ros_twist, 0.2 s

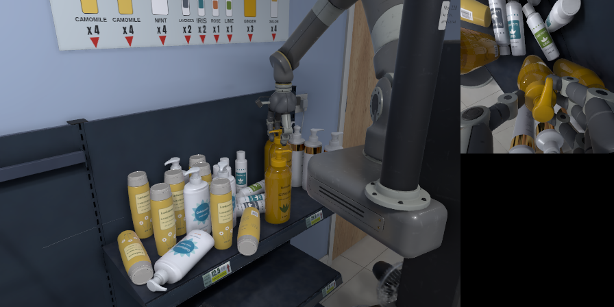R 627 -81 246, 4 -1 -100, 96 -26 4, 42, tips 0 -29 175, 30 20 176, 0 37 179, -30 19 176. Base. Camera -368 568 601, 86 -38 -33, -41 -91 -3

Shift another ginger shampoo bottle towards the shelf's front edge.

twist: {linear: {x: 0.000, y: 0.000, z: 0.000}, angular: {x: 0.00, y: 0.00, z: 0.00}}
gripper: {position: 0.027}
thumb: {thumb_x: 0.000, thumb_y: 0.000, thumb_z: 0.000}
index: {index_x: 0.000, index_y: 0.000, index_z: 0.000}
middle: {middle_x: 0.000, middle_y: 0.000, middle_z: 0.000}
ring: {ring_x: 0.000, ring_y: 0.000, ring_z: 0.000}
cmd_vel: {linear: {x: 0.000, y: 0.000}, angular: {z: 0.00}}
